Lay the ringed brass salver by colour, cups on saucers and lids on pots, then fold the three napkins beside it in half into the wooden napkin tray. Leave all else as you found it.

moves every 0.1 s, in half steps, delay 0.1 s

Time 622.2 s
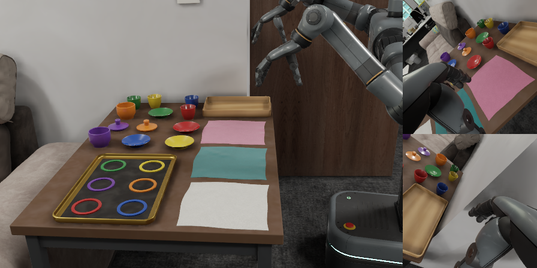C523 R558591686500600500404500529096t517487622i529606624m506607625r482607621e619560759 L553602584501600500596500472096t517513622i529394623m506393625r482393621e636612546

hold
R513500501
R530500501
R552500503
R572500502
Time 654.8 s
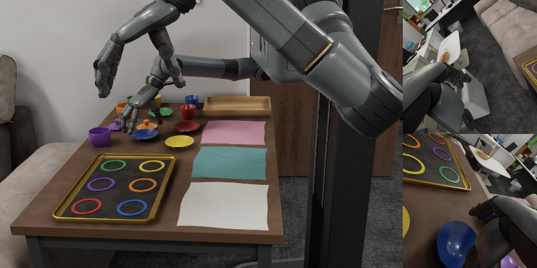C523 R443641597498600498422497437096t517482619i529608623m506613621r481613618e547602637 L471555425500600501600499509096t517513622i529394623m506393625r482393621e562565420

hold
hold
R500504500
R500510500
R500518500
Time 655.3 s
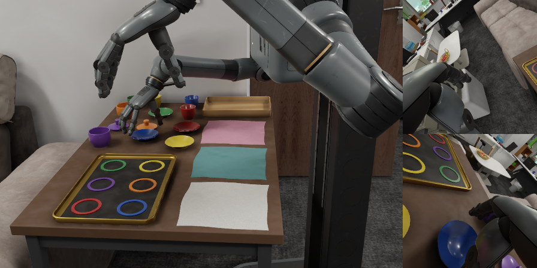C523 R443642597498600498422497437096t517482619i529608623m506613621r481613618e547602637 L471555425500600501600499509096t517513622i529394623m506393625r482393621e562565420

R501522498499502502500
R501520498
R500516500
R500514500
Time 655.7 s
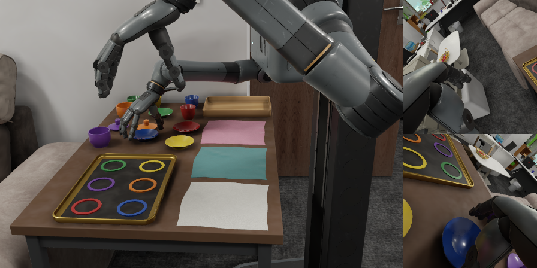C523 R443646597497600498422496438096t517482619i529608623m506613621r481613618e548603636 L471555425500600501600499509096t517513622i529394623m506393625r482393621e562565420

R500512500
hold
hold
hold
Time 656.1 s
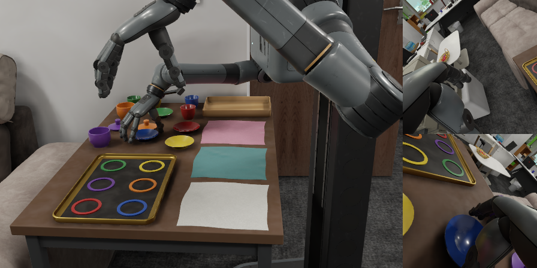C523 R443648597497600498422496438096t517482619i529608623m506613621r481613618e548603636 L471555425500600501600499509096t517513622i529394623m506393625r482393621e562565420

Rt500504503i499493502m500495503r501495503
Rt500510504i499488502m500489503r501489503
Rt500511505i499487502m500488503r501488503
Rt500512503i500501500m500489501r501490501
Rt500502500i501508498m500489500r501489500
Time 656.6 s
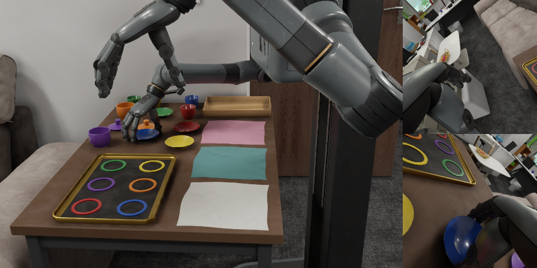C523 R443648597497600498422496438094t517489622i528596625m506602624r482602621e548603636 L471555425500600501600499509096t517513622i529394623m506393625r482393621e562565420

Rt500496499m500488500r501488500
Rt500489497i500499500m500498500r501494500
Rt500490496i500496501m500501500r500501500
Rt500501500i500492502m500499500
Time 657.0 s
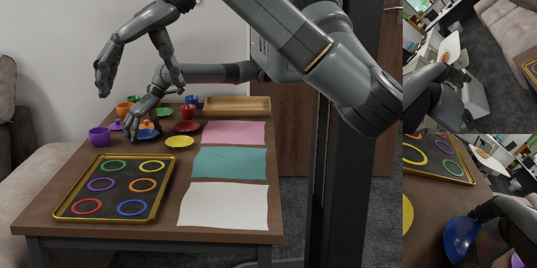C523 R443648596497600498422496438096t516484620i528599626m506594625r483591621e548603636 L470555425500600501600499509096t517513622i529394623m506393625r482393621e562565420

Rt500503501m500498500
Rt500499500i500499500m500498500
Rt500505500i500494498m500493500r501494500
Rt500507501m500493500r501492500
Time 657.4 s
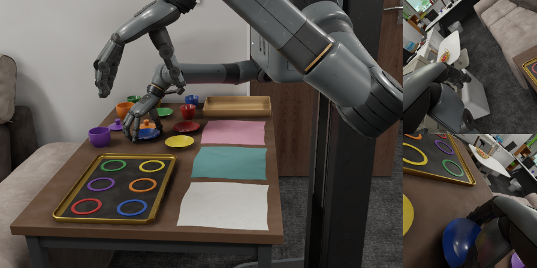C523 R443648596497600498422496438094t516482620i528593627m506593624r483594621e548603636 L471555425500600501600500509096t517513622i529394623m506393625r482393621e562565420

hold
Rt500506502i500496499m500496500r500495500
R500498500t500507502i500493500m500495500r500496500
Rt500508502i499491500
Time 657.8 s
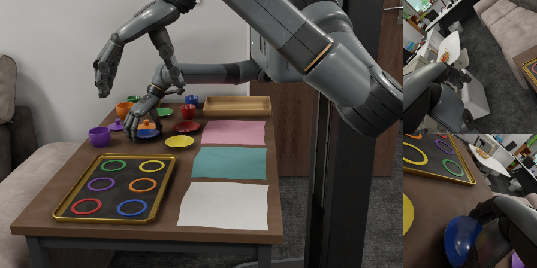C523 R443648597497600498422496438083t516488621i527590625m506586625r484585621e548603636 L471555425500600501600499509096t517513622i529394623m506393625r482393621e562565420

R500496500t500509502i499490500m500495499r500497500
R500496500t500516504i499482499m500489499r501493500
R500496500t500517504i499482499r501492500
R500496500t501520505
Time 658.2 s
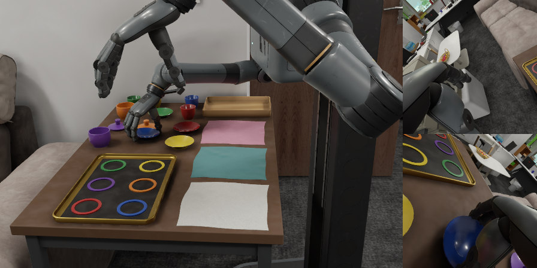C523 R443647597497600498422496438080t516488622i527587624m506581624r484580621e548603636 L471555425500600501600499509096t517513622i529394623m506393625r482393621e562565420

Rt502523505m500496500
Rt502525505
R500502500
hold
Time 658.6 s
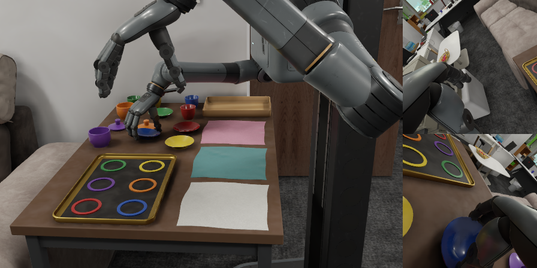C523 R443646597497600498422496438076t515488622i527583624m506578625r485576621e548603636 L471554425500600501600500509096t517513622i529394623m506393625r482393621e562565420

Rt502526505i499487500m500496499r500497499
hold
R500500500
hold
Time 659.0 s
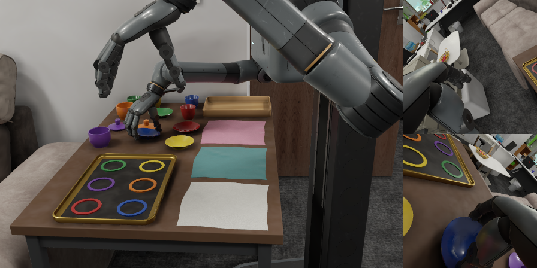C523 R443646597497600498422496438076t515489622i527583625m506578624r485574620e548603636 L471555425500600501600500509096t517513622i529394623m506393625r482393621e562565420

hold
hold
Rt502518504i499490500r500499500
Rt501506502i500497500m500499500
Rt500499500i500501500m500501500r500501500
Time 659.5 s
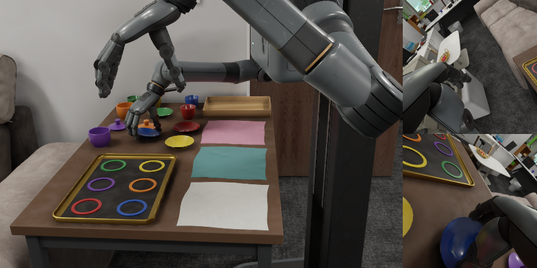C523 R443646597497600498422496438075t515489622i527583625m506578624r485574620e548603636 L471555425500600501600500509096t517513622i529394623m506393625r482393621e562565420

Rt500499500i500501500m500502500r500502500
Rt500499500i500502500m500503500r500503500
Rt500499500i500502500m500503500r500503500
Rt500496498i501507500m500507500r499507500
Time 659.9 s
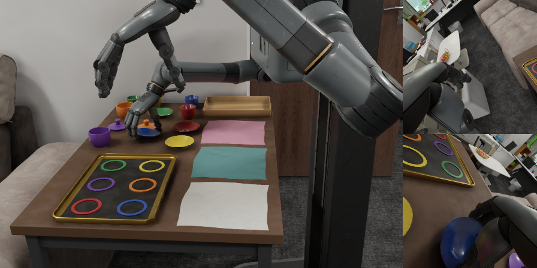C523 R443646597497600498422496438081t515486621i527586625m506580624r485576620e548603636 L471555425500600501600499509096t517513622i529394623m506393625r482393621e562565420

Rt501491494i502519499m500518500r498518501
Rt501485492i502521497m500525499r498527501
Rt501486492i502520495m500524498r497530497
Rt501494497i501510495m500517496r498519496
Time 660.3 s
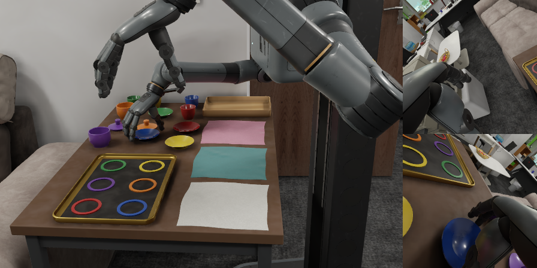C523 R443646597497600498422496438096t516474616i529605623m506601624r483598622e548603636 L471555425500600501600499509096t517513622i529394623m506393625r482393621e562565420

Rt501500500i501505497m500509497r499510496
Rt501504503i500501499
Rt500505503
Rt500505502
hold
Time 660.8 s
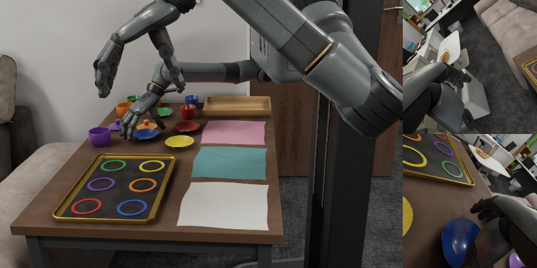C523 R443646597497600498422496438096t517474616i530612620m506613621r481613617e548603636 L471555425500600501600499509096t517513622i529394623m506393625r482393621e562565420

Rt500504501
Rt500504502
hold
Rt500502501
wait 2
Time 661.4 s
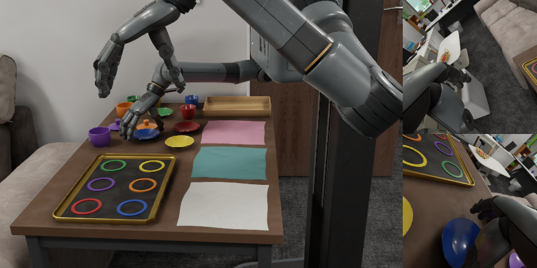C523 R443646597497600498422496438096t517481618i530612620m506613621r481613617e548603636 L471555425500600501600499509096t517513622i529394623m506393625r482393621e562565420

R502504501
R503506503
R507508505
R509508505
R509506505
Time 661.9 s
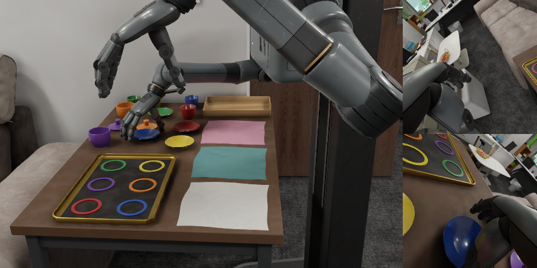C523 R444648597497600498422496438096t517481618i530612620m506613621r481613617e549603636 L471555425500600501600499509096t517513622i529394623m506393625r482393621e562565420

R505504504501498498500
hold
R500500500500500500500
hold
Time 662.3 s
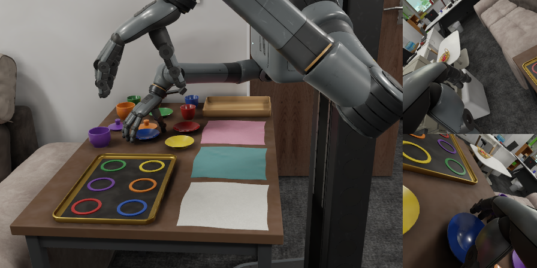C523 R445649598497600498422497437096t517481618i530612620m506613621r481613617e550602637 L471555425500600501600500509096t517513622i529394623m506393625r482393621e562565420

hold
Rt500501501i500498501m500498501r500497501
Rt501507503m500496501r500496501
Rt500505502m500496501
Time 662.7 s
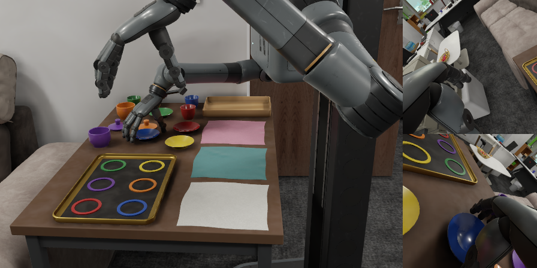C523 R445648598497600498422496437096t517481619i530612620m506612621r482612618e550602636 L471555425500600501600500509096t517513622i529394623m506393625r482393621e562565420

Rt500503501i500498501m500496501r500496501
Rm500496501r500496501
Rt500501501m500496501r500496501
Rt500502501i500498501m500496501r500496501
Rt500504501m500497501r500496501
Rt500504501m500497501r500496501
Rt501506502i500498501m500497501r500496501
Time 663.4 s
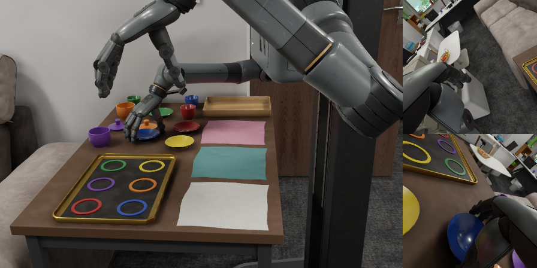C523 R445648598497600498422497437096t518487621i529608622m506604623r482603620e550602636 L471555425500600501600500509096t517513622i529394623m506393625r482393621e562565420

Rt501509502m500497501r500496501
Rt501509502i500498501m500497501r500496501
Rt501509502i500497501m500497500r500496501
R500498500t501509502i500497501m500497500r500496501
R500496500t501510502i500497501m500498500r500496500
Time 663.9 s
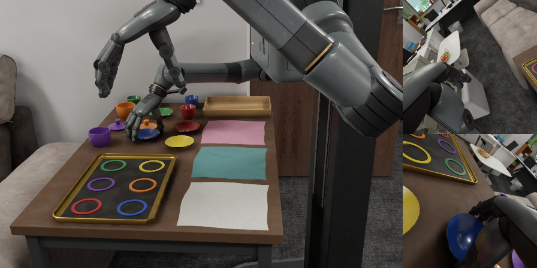C523 R445648598498600498422497437093t518493623i529605623m506600624r483598621e550602637 L471555425500600501600500509096t517513622i529394623m506393625r482393621e562565420

R500496500i500497501r500497500
Rt501506501
Ri500497501m500498501r500498500
hold
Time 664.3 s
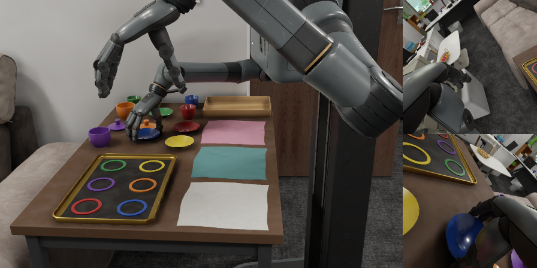C523 R445648598497600498422497437087t519498624i529604624m506600624r483594621e550602637 L471555425500600501600499509096t517513622i529394623m506393625r482393621e562565420

Ri500496501
Rm500497500r500499500
Rr500499500
hold
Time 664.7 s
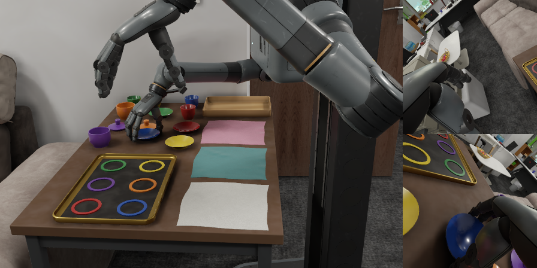C523 R445648598497600498422497437087t519498624i529603624m506600625r483593621e550602637 L471555425500600501600499509096t517513622i529394623m506393625r482393621e562565420

hold
R500498500
R500496500
R500494500
R500492500
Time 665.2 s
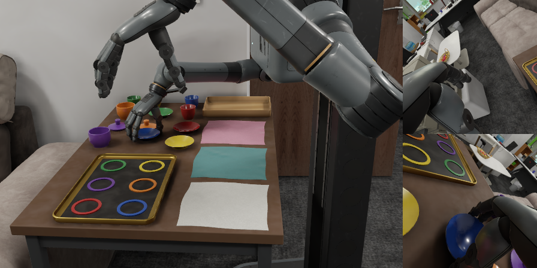C523 R445647598497600498422497437087t519498624i529603624m506599625r483592621e550602637 L471555425500600501600499509096t517513622i529394623m506393625r482393621e562565420

R500492500
R500492500
R500492500
R500494500
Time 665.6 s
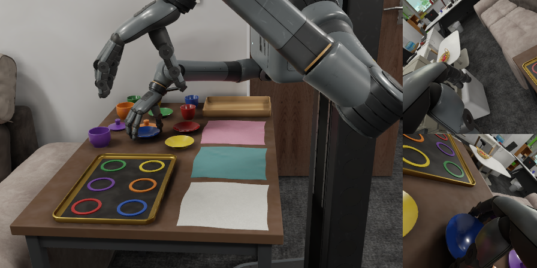C523 R445646598497600498422496437087t519498624i529603624m506599625r483592621e550602637 L471555425500600501600499509096t517513622i529394623m506393625r482393621e562565420

R500496500
R500496500
hold
hold
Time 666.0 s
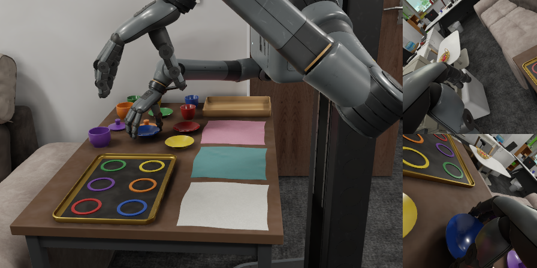C523 R445645598497600498422497438087t519498624i529603624m506599625r483592621e550602637 L471555425500600501600499509096t517513622i529394623m506393625r482393621e562565420

hold
R500488500
R501474498
R501466485
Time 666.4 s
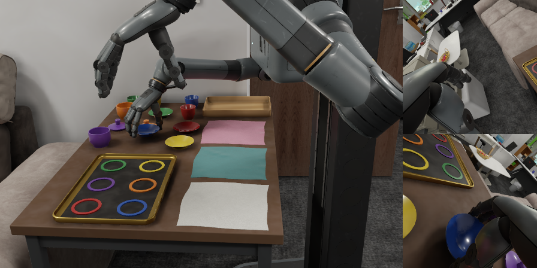C523 R445643598497600498422496438087t519498624i529603624m506599625r483592621e550602637 L470555425500600501600499509096t517513622i529394623m506393625r482393621e562565420

R501464468
R502476445
R503492429
R504498422500502500500
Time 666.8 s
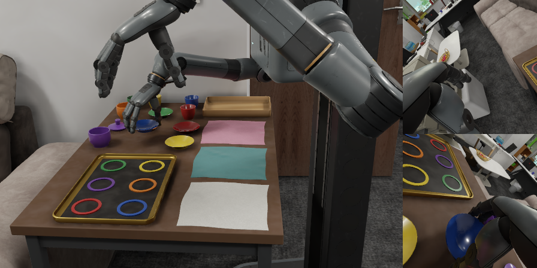C523 R446637589497600498422496438087t519498624i529603624m506599625r483592621e548602636 L471555425500600501600500509096t517513622i529394623m506393625r482393621e562565420

R504498422
R503498420e482522457
R504500422
R504500422498500499500
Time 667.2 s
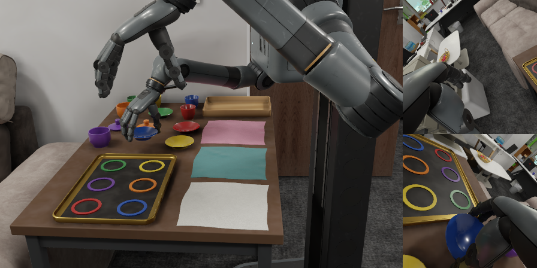C523 R446637572497600498421497438087t519498624i529603624m506599625r483592621e544607628 L471555425500600501600499509096t517513622i529394623m506393625r482393621e562565420

R503498424
R501498423500502500500
R504500422
R504498420
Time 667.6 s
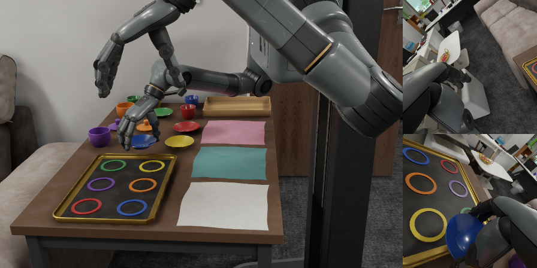C523 R447636555497600498421497439087t519498624i529603624m506599625r483592621e539610619 L471555425500600501600499509096t517513622i529394623m506393625r482393621e562565420

R504498422
R504498422
R502498422e462500477
R502498422498502499500e445494494
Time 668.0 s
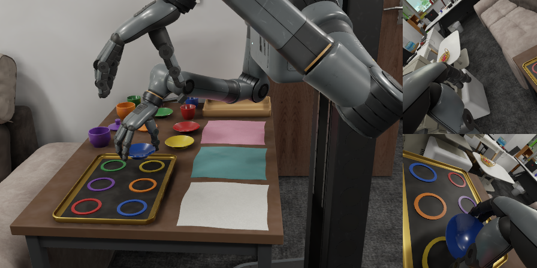C523 R448636537497600498421497439087t519498624i529603624m506599625r483592621e535612609 L471555425500600501600500509096t517513622i529394623m506393625r482393621e562565420

R503498424e447492488
R504498422e448490480
R504498420e441486482
R504498422e435482480
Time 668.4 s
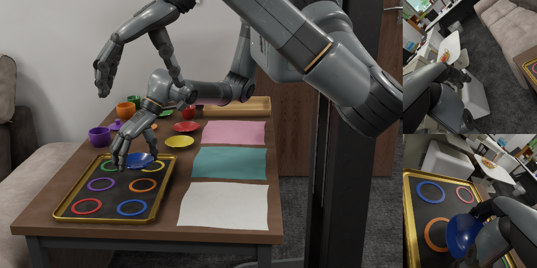C523 R449636520498600498420497440087t519498624i529603624m506599625r483592621e523611606 L470554425500600501600500509096t517513622i529394623m506393625r482393621e562565420

R503498424e435480475
R504498422498502499500e434476471
R504496422e436470465
R504496420e438466460
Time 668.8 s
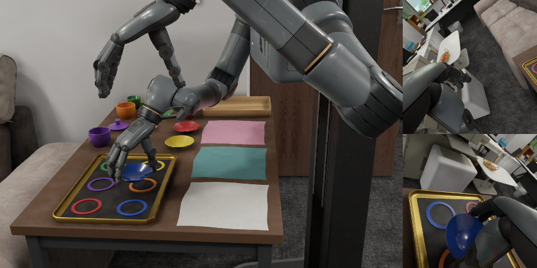C523 R450636503498600498419497441087t519498624i529603624m506599625r483592621e508606600 L470555425500600501600499509096t517513622i529394623m506393625r482393621e562565420

R504498422e444464455
R503502437e465476457
R502508454e486488463
R502518477
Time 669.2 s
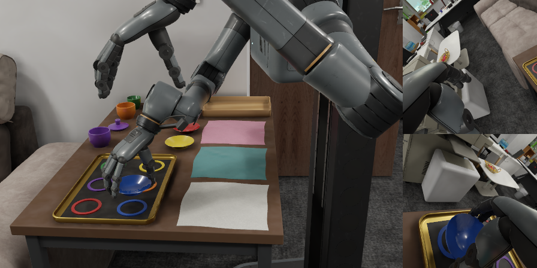C523 R450636488498600498419497441087t519498624i529603624m506599625r483592621e497599591 L470555425501600501600499509096t517513622i529394623m506393625r482393621e562565420

R501522492
R500516500
hold
R500500500500502500500
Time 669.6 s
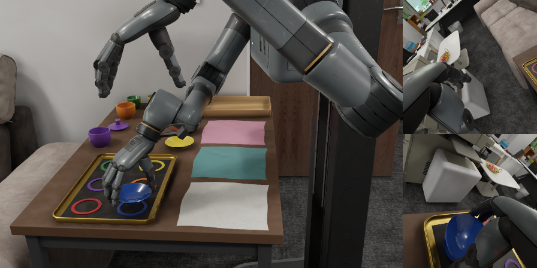C523 R450640486497600498419497441087t519498624i529603624m506599625r483592621e497599588 L471555425500600501600499509096t517513622i529394623m506393625r482393621e562565420

hold
hold
hold
R499504502
R499508502
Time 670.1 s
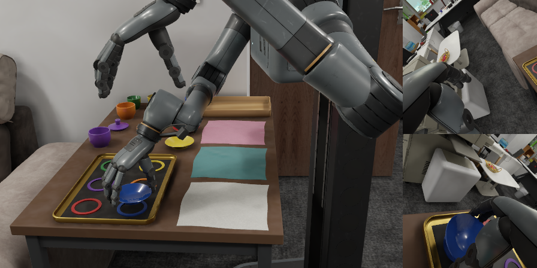C523 R450640486497600498419497442087t519498624i529603624m506599625r483592621e498599588 L471555425500600501600499509096t517513622i529394623m506393625r482393621e562565420

R499510502
R498510499
R498510499
R500510500
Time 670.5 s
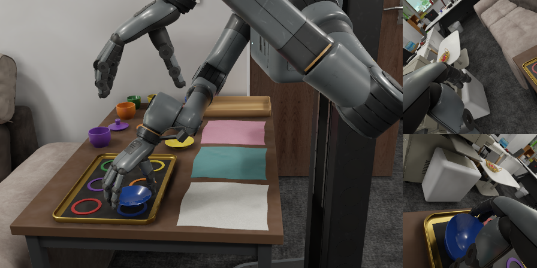C523 R450642486497600498419497442087t519498624i529603624m506599625r483592621e498599588 L471555425500600501600499509096t517513622i529394623m506393625r482393621e562565420

R499510502
R499510502
R499508502
R498508499
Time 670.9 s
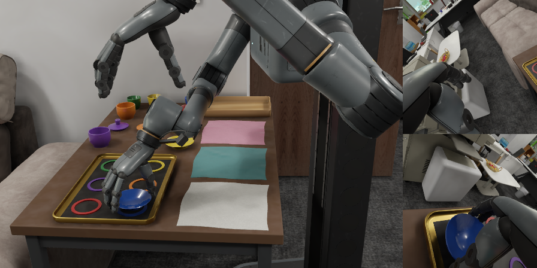C523 R450645486497600498419497442087t519498624i529603624m506599625r483592621e499600588 L471555425500600501600499509096t517513622i529394623m506393625r482393621e562565420

R498506499
R500504500
hold
hold
